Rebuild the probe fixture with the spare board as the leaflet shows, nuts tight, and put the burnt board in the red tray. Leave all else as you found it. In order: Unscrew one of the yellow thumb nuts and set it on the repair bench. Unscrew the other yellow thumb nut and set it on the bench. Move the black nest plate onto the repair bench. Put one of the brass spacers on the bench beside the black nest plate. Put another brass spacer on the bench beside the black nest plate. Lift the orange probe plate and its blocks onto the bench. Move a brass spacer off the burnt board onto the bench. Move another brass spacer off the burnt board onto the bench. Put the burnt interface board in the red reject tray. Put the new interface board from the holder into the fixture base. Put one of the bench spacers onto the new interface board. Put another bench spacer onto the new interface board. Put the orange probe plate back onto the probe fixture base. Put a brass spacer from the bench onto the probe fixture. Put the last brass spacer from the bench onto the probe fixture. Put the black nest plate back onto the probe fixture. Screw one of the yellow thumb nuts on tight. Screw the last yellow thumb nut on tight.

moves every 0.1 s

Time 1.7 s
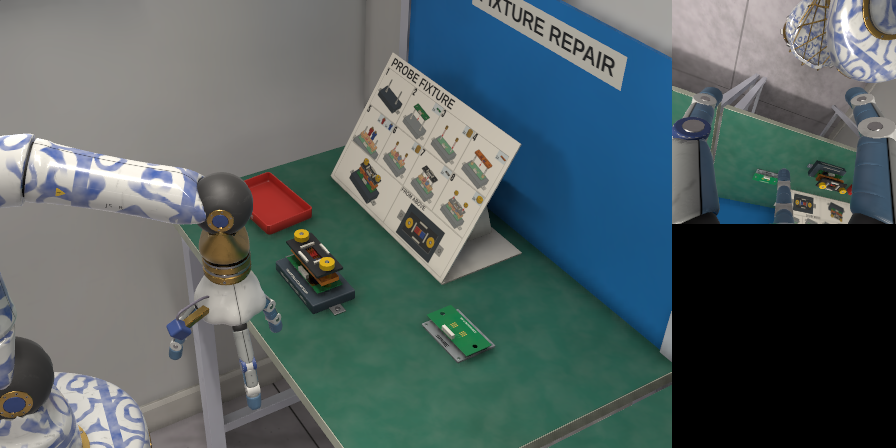C537 R469722470501600499462501593142t500418647i571541647m429541647e389648466

hold
B503502500
B510507500
B520513500
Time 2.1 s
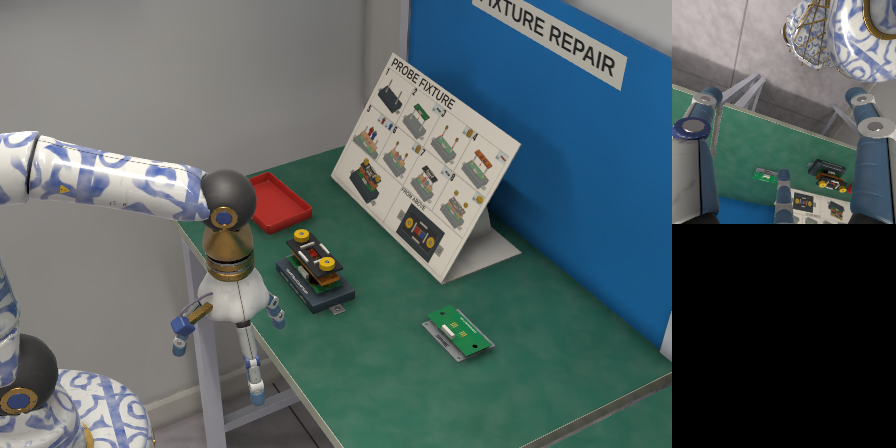C537 R471722473501600500462501593142t500418647i571541647m429541647e390648468

B529519500
B536524500
B539527500
B542529500
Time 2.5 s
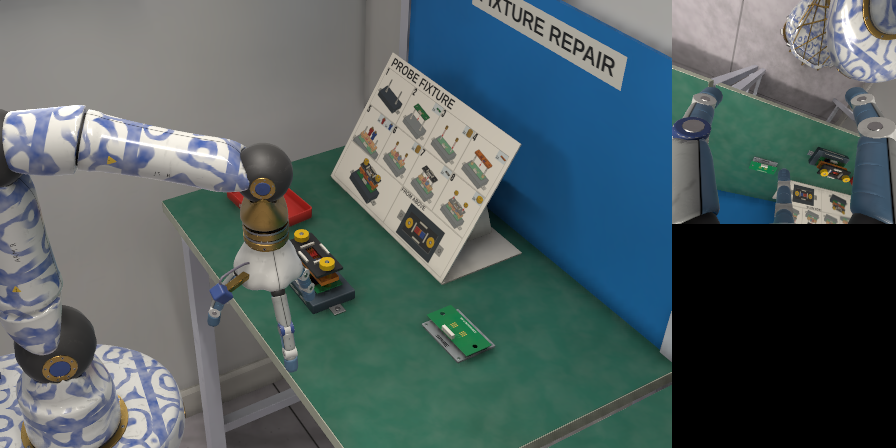C537 R482722489501600499462501593142t500418647i571541647m429541647e400648483

B541528499
B538526499
B532522500
B524516500
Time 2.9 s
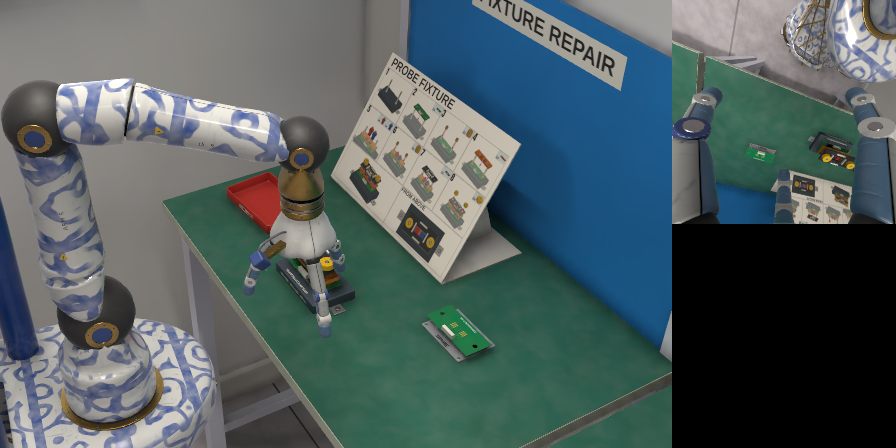C537 R492722505500600499463501593142t500418647i571541647m429541647e410648499

B515510500
hold
hold
hold
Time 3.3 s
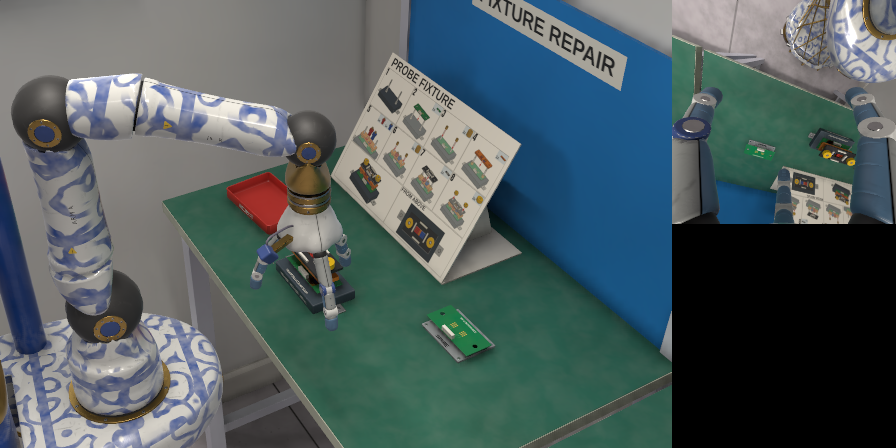C537 R493722507501600499463501593142t500418647i571541647m429541647e413648503

hold
hold
hold
R500502505500510500500t500504500i496498500m504498500
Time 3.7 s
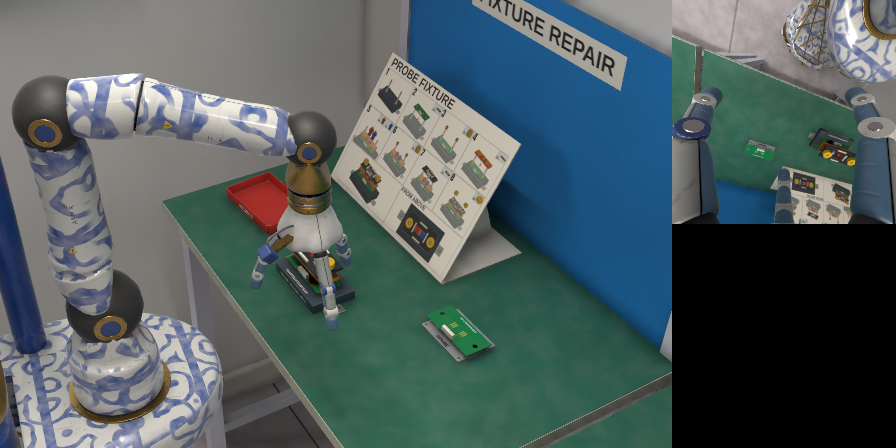C537 R494722507501600499464501593142t500418647i571541647m429541647e413648503

R501505512500521500500t500510500i492495500m508495500
R502508520500535500500t500512500i490494500m510494500
R503511525500547500500t500510500i491495500m509495500
R503513528500552500500t500507500i491495500m509495500
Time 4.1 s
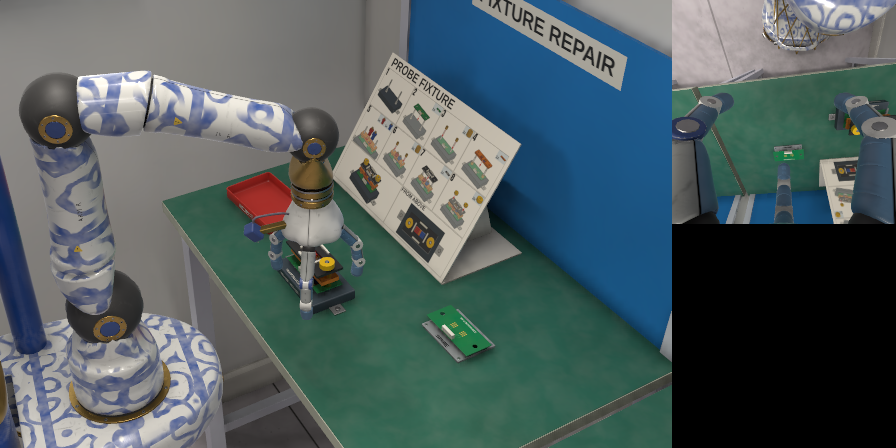C537 R494726517500600499522501598121t500431647i559534647m441534647e415648505

R502513528501553500500t500506500i491495500m509495500
R502512528501554500500t500505500i491495500m509495500
R503512528500553500500t500506500i491495500m509495500
R503513529500553500500t500507500i491495500m509494500
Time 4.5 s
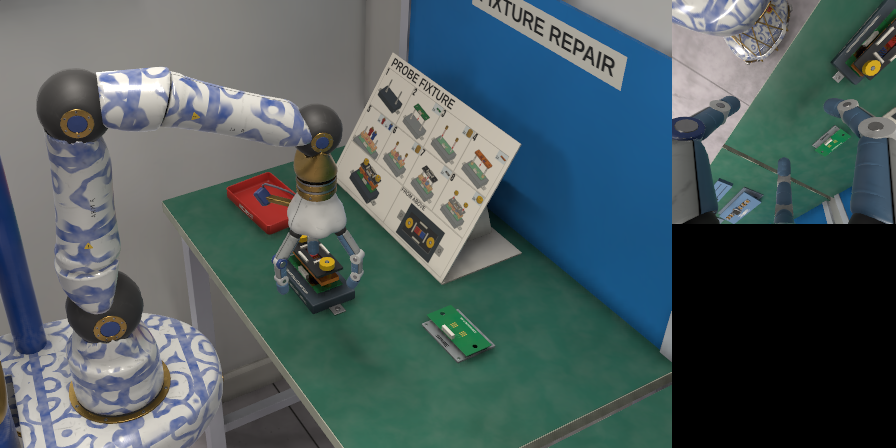C537 R496732529500600499585501552100t500438647i549528647m451528647e419648508

R502513529501553499500t500508500i491494500m509494500
R502512528501554499500t500508500i490494500m510494500
R502512528501554500500t500508500i490494500m510495500
R503513528501553500500t500508500i490494500m510494500
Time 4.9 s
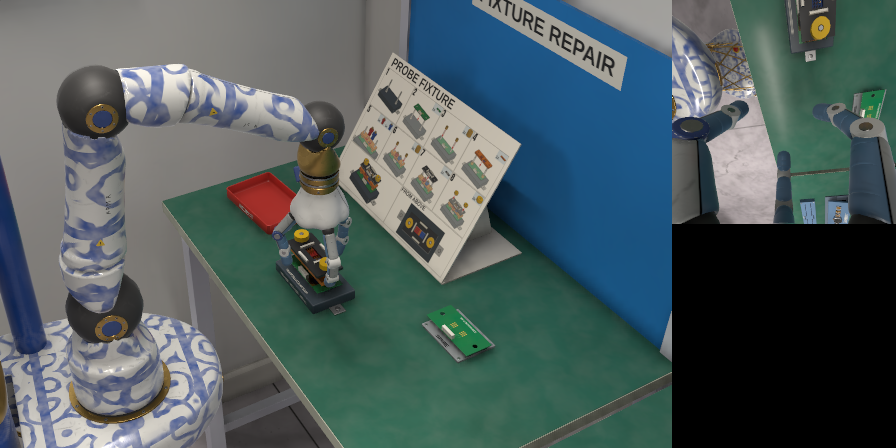C537 R496737542500600499597500474076t500448647i538522647m462522647e425648511

R503513528500554500500t500508500i489494500m511494500
R502512528500553500500t500510500i489494500m511494500
R502512529500553499500t500512500i490494500m510494500
R502512528500553499500t500512500i495497500m505497500
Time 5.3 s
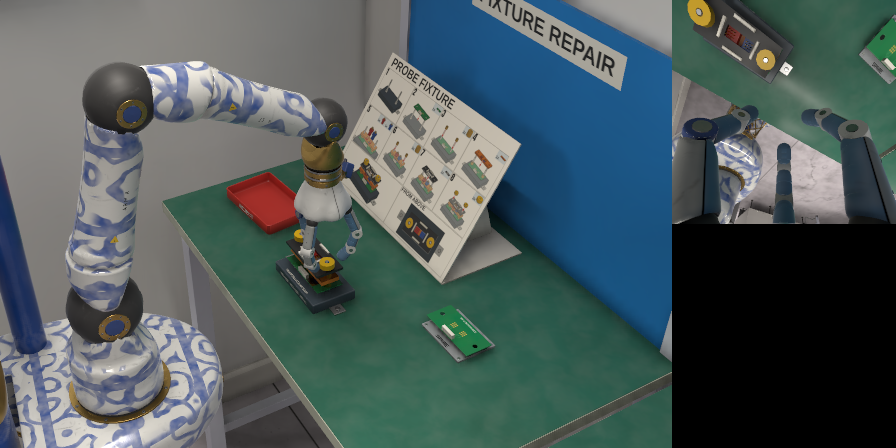C537 R497742553500600499557499418053t500459647i527516647m473516647e432650516

R503512528501554500500t500513499i496498499m504498499
R503513528501554500500t500503499i495497498m505497498
R503513528500552500500t500508497i487492495m513492495
R502516525500547499500t500504500i500500501m500500501
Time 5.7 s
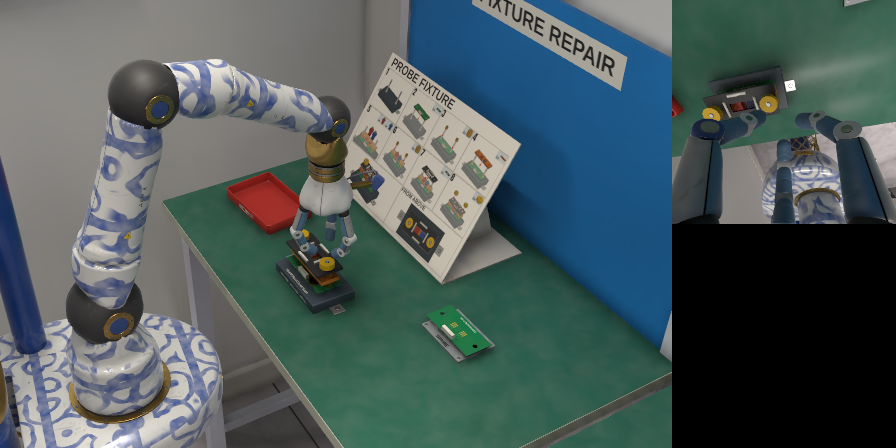C537 R498748565499600500480499402036t500469646i520512645m480512645e438652523

R502519521500539499500t500506499i495498499m505498499
R500518513500524500500t500512496i489494494m511494494
R500514505t500500501i504503501m496502501
R500507500
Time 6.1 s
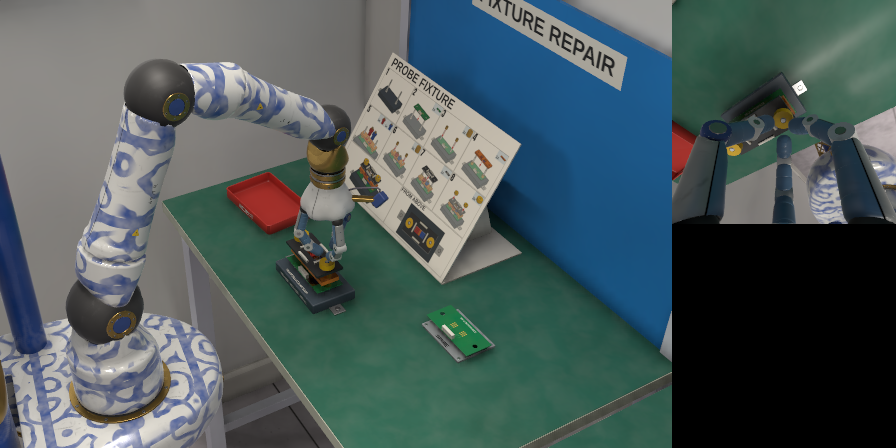C537 R499756572500600500445499416022t500477645i515509644m485509644e442655528

hold
hold
R500500500
Ri501500500m499501500
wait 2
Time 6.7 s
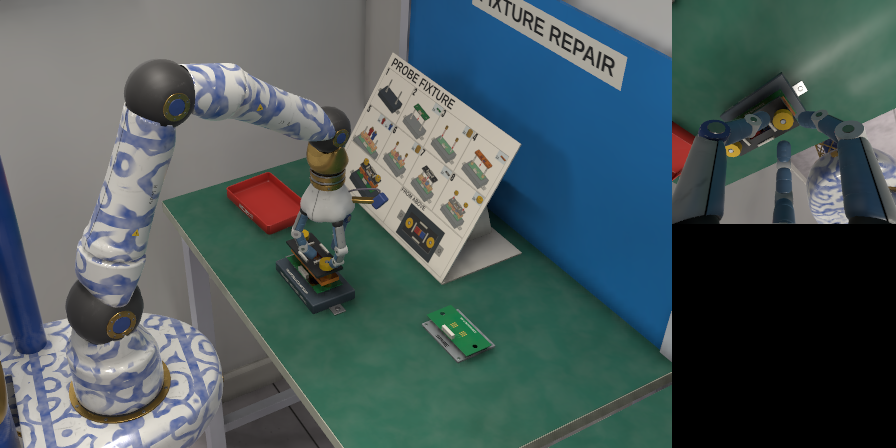C537 R499756572500600500445500416037t500473647i523513647m477513647e442655528

R500505500
R499510501
R499511501
R500510500
